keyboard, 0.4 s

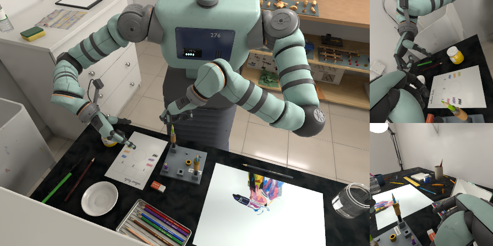R -162 534 421, 74 64 22, 28 0 -96, 61, tips 13 -11 103, 13 89 104, 5 36 62. L -25 533 469, -4 100 7, 95 2 30, 23, tips 13 -15 90, 13 -65 91, 5 -36 61. Base. Camera 1457, 0 75 66, 100 0 0

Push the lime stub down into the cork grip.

L> a14 r4 w2 k3 e2 l2 z2
